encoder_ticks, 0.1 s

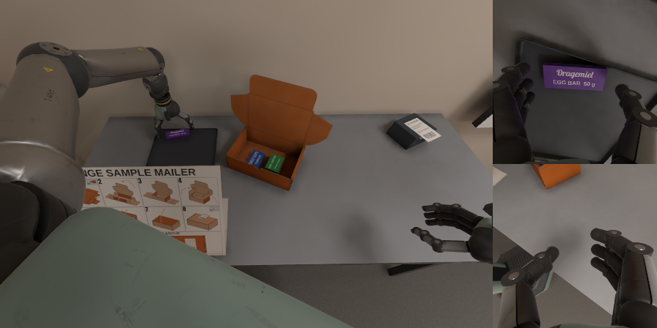R joints 69 91 -88 118 -33 20 148, 468 -301 179, 35 66 -67, 89 -47 0, 44, tips 0 -31 145, 23 30 147, 0 30 146, -23 30 146. L joints 90 52 -123 55 -59 16 -134, 584 566 51, 6 3 -100, 62 -78 1, 115, tips 0 67 145, 23 -66 147, 0 -66 147, -23 -66 147. Torso joints 755. Base. Head 24 54. Camera 121 30 691, 53 24 -81, 41 -91 0
2834,3084,1045,3391,1668,2273,3727,44,0,-31,145,23,30,147,0,30,146,-23,30,146,3072,2642,653,2669,1377,2228,526,115,0,67,145,23,-66,147,0,-66,147,-23,-66,147,755,0,0,2048,2322,2667

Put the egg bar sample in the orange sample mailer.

2834,3085,1045,3392,1668,2273,3727,44,0,-32,145,23,30,147,0,31,147,-23,30,146,3037,2629,655,2646,1408,2232,530,114,0,68,145,23,-67,147,0,-67,147,-23,-67,147,755,0,0,2048,2320,2667
